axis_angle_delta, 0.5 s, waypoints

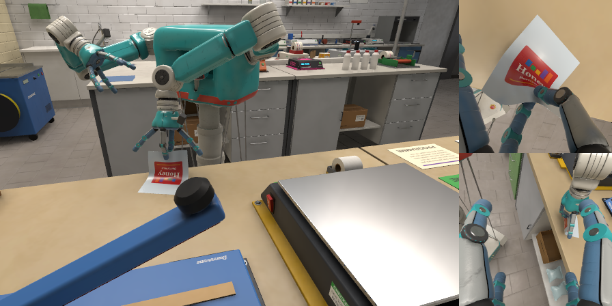R 445 -47 1130, -22 75 -63, 95 1 -32, 126, tips 0 -73 123, 72 0 123, 0 72 123, -72 0 123. L 519 210 947, 30 13 -95, 87 36 32, 0, tips 0 7 123, 96 0 108, 0 -7 124, -96 0 108. Camera 1039 723 1297, -78 -46 -44, -51 86 0

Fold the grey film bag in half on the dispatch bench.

right position: 0.0 0.0 0.0
left position: 3.2 1.2 0.0; rotation: -0.39 0.92 0.00 21.4; gripper: 0.0; thumb: 0.0 0.0 0.0; index: 0.0 0.0 0.0; middle: 0.0 0.1 0.0; ring: 0.0 0.0 0.0
